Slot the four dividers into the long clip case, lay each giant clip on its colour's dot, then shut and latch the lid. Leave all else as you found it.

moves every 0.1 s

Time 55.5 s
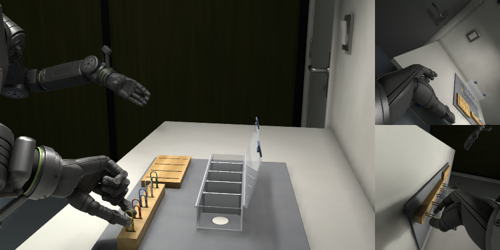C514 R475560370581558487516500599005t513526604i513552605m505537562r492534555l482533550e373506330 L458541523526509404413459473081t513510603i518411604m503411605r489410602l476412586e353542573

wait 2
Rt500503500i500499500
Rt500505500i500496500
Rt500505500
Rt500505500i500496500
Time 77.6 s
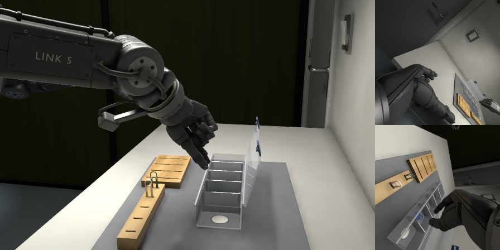C514 R502550395555582485519506598005t513526605i513552605m506536562r492534555l482533550e414496346 L458541523526509404413459473081t513510603i518411604m503411605r489410602l476412586e353542573

R450500504500498478500
R450502506500497478500
R451506507500497478500
R454510506500497479500
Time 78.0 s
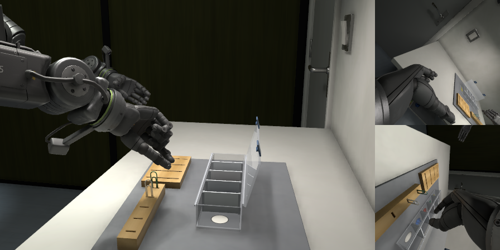C514 R488550396571568485518503598005t513526605i513552605m506536562r492534556l482533550e398497336 L458541523526509404413459473081t513510603i518411604m503411605r489410602l476412586e353542573

R466517504500498484500
R479523502
R491526501
R497525500
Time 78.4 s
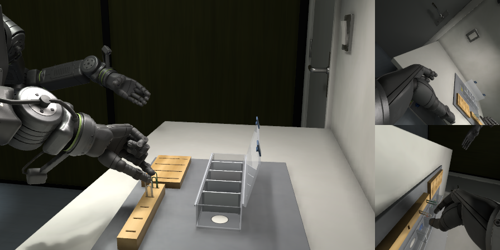C514 R480557398580558486516500599005t513526605i513552605m506536562r492534556l482533550e390507333 L458541523526509404413459473081t513510603i518411604m503411605r489410602l476412586e353542573

R499517500500500499500
hold
hold
hold
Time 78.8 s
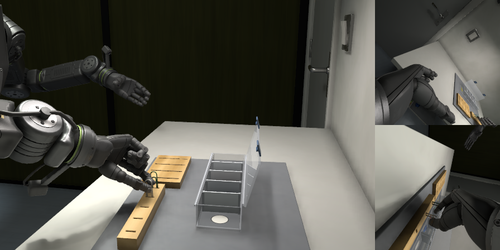C514 R480561398581557486516500599005t513526605i513552605m506536562r492534556l482533550e390509333 L458541523526509404413459473081t513510603i518411604m503411605r489410602l476412586e353542573

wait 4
R500500500
hold
hold
R499499500
hold
hold
Rt500506500i500496501
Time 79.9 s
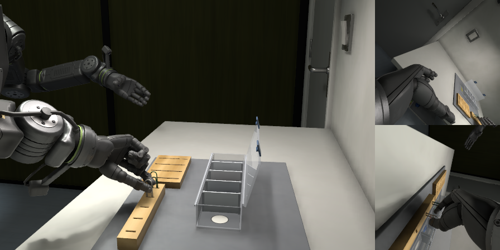C514 R480561398581557486516500599005t513526605i513552605m506536562r492534556l482533550e390509334 L458541523526509404413459473081t513510603i518411604m503411605r489410602l476412586e353542573

hold
Rt500506500i501494500
Rt500506500i501492499
R499496500t500506500
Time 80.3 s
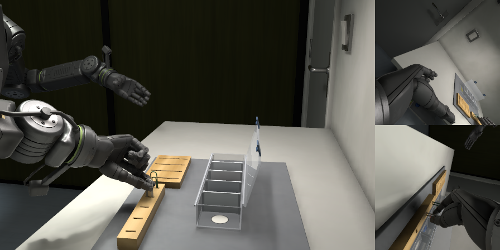C514 R480561398581557486516500599000t513532605i514546606m506536562r492534556l482533550e390509334 L458541523526509404413459473081t513510603i518411604m503411605r489410602l476412586e353542573

R499490501t500504498i501495498r500500499l500500499
R499482501t500504497m500500498r500500498l500500498
R499476501t500508498i501493498r500500497
R500469500500500501500i501495499m500500497l500500498
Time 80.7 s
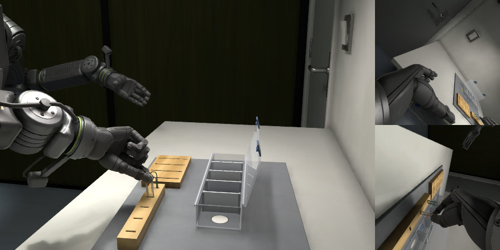C514 R480556398581557487516500599000t513535604i514543605m506536560r492534554l482533548e390507333 L458541523526509404413459473081t513510603i518411604m503411605r489410602l476412586e353542573

R503461498500500502500t500506499r500500498
R511463494500500507500i501494498r500501498l500501498
R523473489500501513500t501506498m500501499
R534485484501501519500
